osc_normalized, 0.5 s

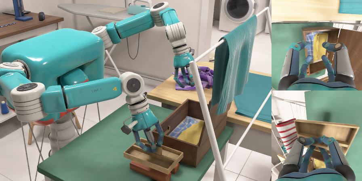R 627 -216 142, 37 -1 -93, -65 71 -27, 9, tips 0 -10 122, 11 0 122, 0 11 122, -11 0 122. L 565 195 187, 35 -2 -94, 68 70 24, 44, tips 0 29 123, 29 0 123, 0 -29 123, -29 0 123. Base. Camera 1025 -934 737, -48 76 -44, 85 53 -1

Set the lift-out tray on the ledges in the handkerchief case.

[0.007, 0.675, 0.071, 0.000, 0.001, -0.005, 1.00, 0.000, 0.000, 0.000, 0.000, 0.000, 0.000, 0.000, 0.000, 0.000, 0.000, 0.000, 0.000, 0.000, 0.000, 0.000, 0.000, 0.000, 0.000, 0.30, 0.000, 0.000, 0.000, 0.000, 0.000, 0.000, 0.000, 0.000, 0.000, 0.000, 0.000, 0.000, 0.000, 0.000, 0.000]
